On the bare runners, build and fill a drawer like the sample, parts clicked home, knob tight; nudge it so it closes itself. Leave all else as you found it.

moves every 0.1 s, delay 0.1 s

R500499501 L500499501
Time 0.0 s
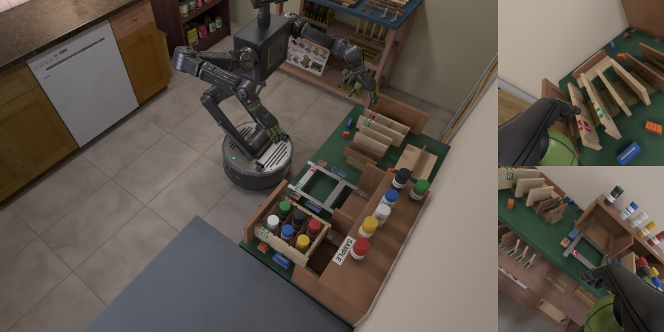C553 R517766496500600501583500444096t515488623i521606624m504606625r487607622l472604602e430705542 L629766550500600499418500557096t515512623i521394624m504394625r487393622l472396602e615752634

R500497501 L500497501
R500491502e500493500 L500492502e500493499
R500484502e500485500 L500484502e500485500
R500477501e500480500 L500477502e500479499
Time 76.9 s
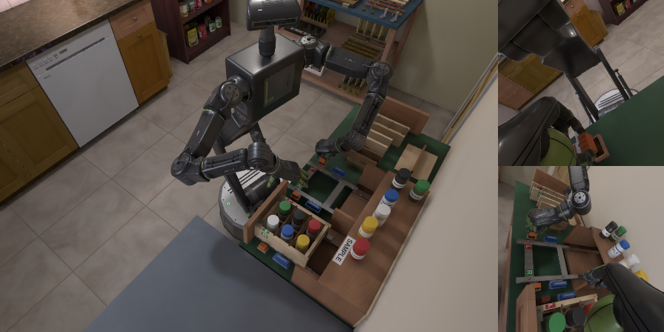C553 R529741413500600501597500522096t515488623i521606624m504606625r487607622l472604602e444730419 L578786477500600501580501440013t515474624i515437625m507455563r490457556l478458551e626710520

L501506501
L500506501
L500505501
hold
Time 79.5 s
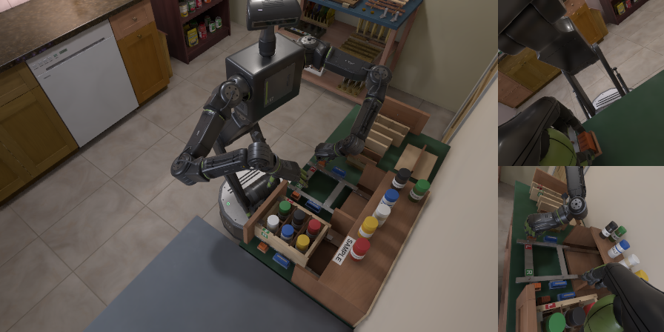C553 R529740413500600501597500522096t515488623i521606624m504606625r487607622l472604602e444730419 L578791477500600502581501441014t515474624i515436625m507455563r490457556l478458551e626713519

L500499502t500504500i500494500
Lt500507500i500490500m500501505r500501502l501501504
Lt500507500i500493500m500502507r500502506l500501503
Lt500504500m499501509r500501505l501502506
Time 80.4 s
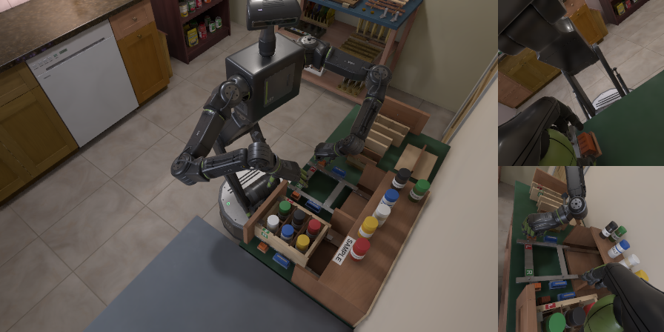C553 R529741413500600501597500522096t515488623i521606624m504606625r487607622l472604602e444730419 L578791477500600502581501441024t515480624i515426625m506456574r490459563l478460558e626713519

L500498501r500500502l500500502
L500492501
L500485501r500500502
L500482501r500501501l501501501e502487502
L500483502
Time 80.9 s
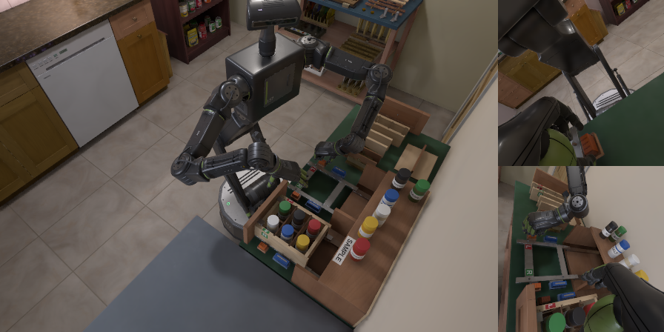C553 R529741413500600501597500522096t515488623i521606624m504606625r487607622l472604602e444730419 L578787477500600501581501441024t515480624i515426625m506457574r490459565l478460559e626709520

L500489502
hold
hold
hold
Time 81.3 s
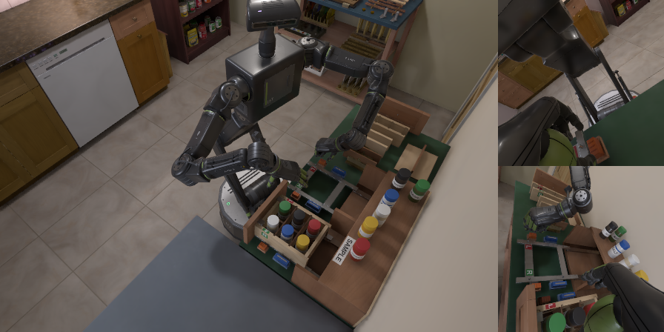C553 R529740413500600501597500522096t515488623i521606624m504606625r487607622l472604602e444730419 L578784477500600502581501441024t515480624i515426625m506457574r490460566l479461560e627708520

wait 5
Lt500501501i500499501m500500501
Lt500508502i501491502m499499512
Lt500519501i502481501m499487533
Lt500527499i505476499m498456547
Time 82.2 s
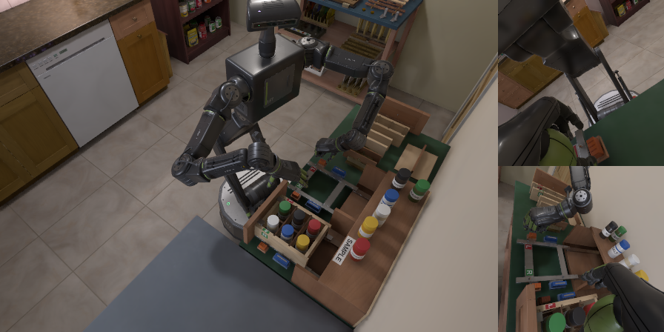C553 R529741413500600501597500522096t515488623i521606624m504606625r487607622l472604602e444730419 L578784477500600502581501441037t515488626i516416627m505456588r490460566l479461560e626708520

Lt500524497i504479497m500442538
Lt500515497m501456518
Li505494498m502475502
Lm501489499
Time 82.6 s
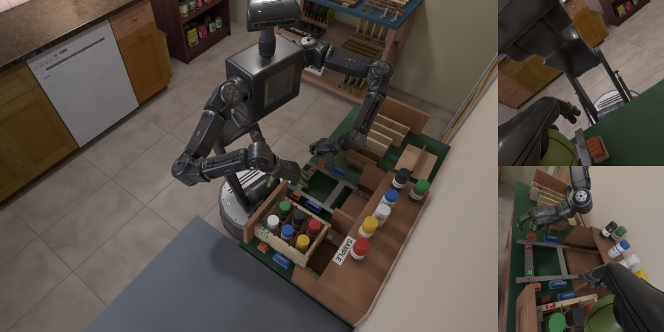C553 R529741413500600501597500522096t515488623i521606624m504606625r487607622l472604602e444730419 L578784477500600502581501441096t515511623i521396624m506401625r490460566l479461560e626708520

hold
Li501499500
hold
hold
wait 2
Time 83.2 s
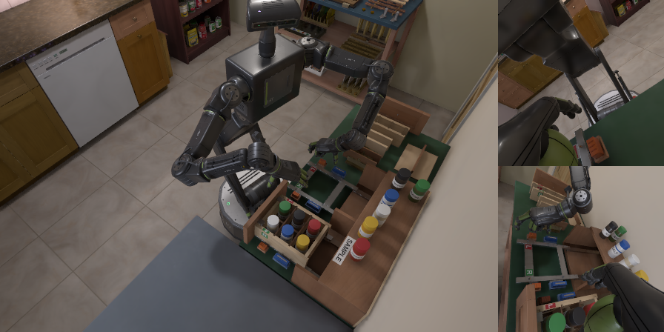C553 R529741413500600501597500522096t515488623i521606624m504606625r487607622l472604602e444730419 L578784477500600502581501441096t515512623i524394624m506394625r490460566l479461560e626708520

hold
L506499505500496500500t500486501i500514501m500511500
L513498510500493500500t500483501i500516501m500513500
L521496516500489500500t500485501i500514501m500513501
L527495521500486499500t500488500i500512500m500513500e516493535
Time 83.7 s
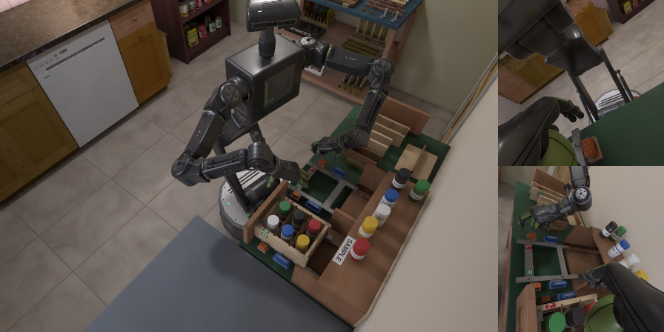C553 R529741413500600501598500522096t515488623i521606624m504606625r487607622l472604602e444730419 L583783481500600502586501449074t515497624i524409625m506406625r490460566l479461560e630707527

L532495524500483499500t500486500i500513500m500512500e516492541
L535494525500482500500t500486500i500511500m500512500e515495547
L535494526500482500500t500488500i500512500m500512500e512495549
L535494526500481500500t500492500i500505500m500512500e508494546
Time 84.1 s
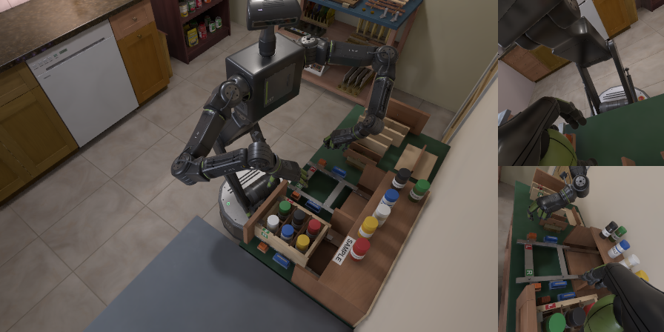C553 R529741413500600501597500522096t515488623i521606624m504606625r487607622l472604602e444730419 L598781491500600502596500473045t515482624i524423625m506421625r490460566l479461560e636705547

L535495526500481500500t500498500i500505500m500505500
L535494525500482499500t500498500i500503500m500505500
L535494526500482499500t500497499m500502499
L536494525500481500500t501484497i499509499m500508498r500500498l500499498
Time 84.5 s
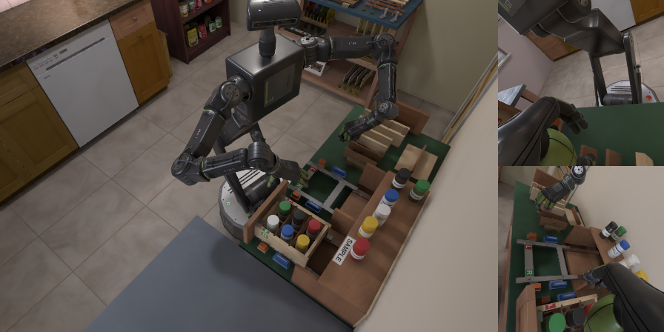C553 R529740413500600501597500522096t515488623i521606624m504606625r487607622l472604602e444730419 L613779501500600501600500501034t515478624i524429625m506429625r490460566l479461560e637704567

L536494525500481500500t501495499i499503499m500502499r499500500l500500499e495499538
L535494525501482499500t501487497i499508498m500507498r500500498l500499498e494499533
L534494525501482499500t499508502i500496501m500497502r500500501l500500501e492499533
L534494526500481500500i501496501e491502532
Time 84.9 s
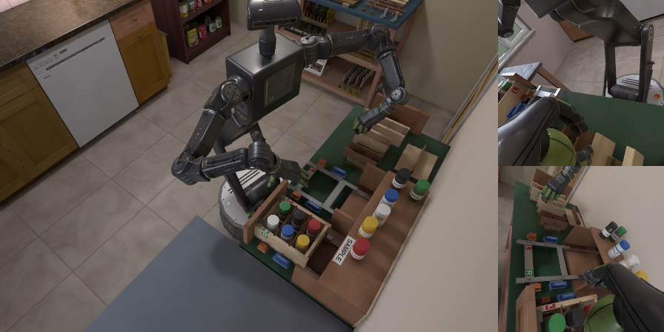C553 R530740413500600500597500522096t515488623i521606624m504606625r487607622l472604602e444730419 L628777512500600502596499529017t516467622i523435624m506434624r490460564l479461558e634704582

L535494526500481500500t499510502e491503528
L535494525500481499500m500498500r500500501e491502524
L535494524500482499500
L534494525500482499500
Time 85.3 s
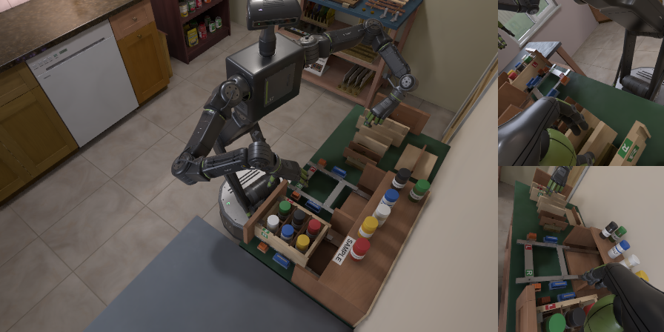C553 R530740413500600500597500522096t515488623i521606624m504606625r487607622l472604602e444730419 L644774523500600501584500554032t515477624i524430625m506430625r490460566l479461560e630705594

L534494525501481499500
L534495525501482499500
L532498523500483500500
L528501520500485500500
